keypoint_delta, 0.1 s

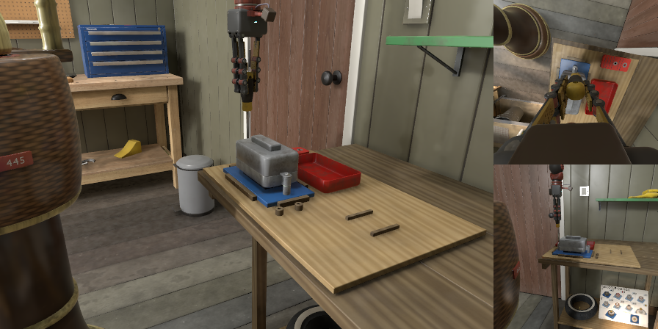R 2 124 939, 0 100 0, 77 0 64, 31. Base. Camera 377, 0 34 94, 100 0 0

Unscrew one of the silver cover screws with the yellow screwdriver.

R501501500499499525503499474 B500500500
